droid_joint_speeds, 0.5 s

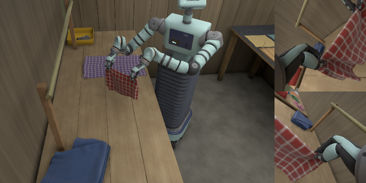R joints 34 34 3 111 56 -104 54, 566 -314 1027, 27 0 -96, 96 -8 27, 0, tips 10 30 104, 18 38 104, 3 41 105. L joints 77 11 -54 81 51 -97 85, 567 -108 1025, 25 0 -97, -93 29 -24, 0, tips 15 -34 103, 18 -47 104, 4 -43 105. Torso joints 269. Base. Camera 1524 473 1893, -65 -38 -66, -53 85 4

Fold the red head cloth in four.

[0.00, 0.00, 0.00, 0.01, 0.00, -0.01, 0.01, 1.00, 0.000, 0.000, 0.000, 0.000, 0.000, 0.000, 0.000, 0.000, 0.000, 0.00, 0.00, 0.00, 0.01, 0.00, -0.01, 0.00, 1.00, 0.000, 0.000, 0.000, 0.000, 0.000, 0.000, 0.000, 0.000, 0.000, 0.000, -0.074, -0.075, -0.297]
